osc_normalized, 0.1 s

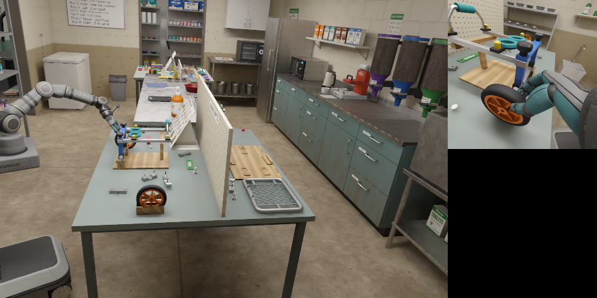R 627 -40 127, 53 -22 -82, -41 -91 -1, 19, tips 13 23 105, 18 54 105, 4 54 105. Base. Camera 57 -1894 831, 55 74 -38, 82 -56 8

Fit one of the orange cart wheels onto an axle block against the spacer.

[-0.006, -0.015, -0.004, 0.000, 0.000, 0.000, 0.90, 0.000, 0.000, 0.000, 0.000, 0.000, 0.000, 0.000, 0.000, 0.000, 0.000, 0.000, 0.000]
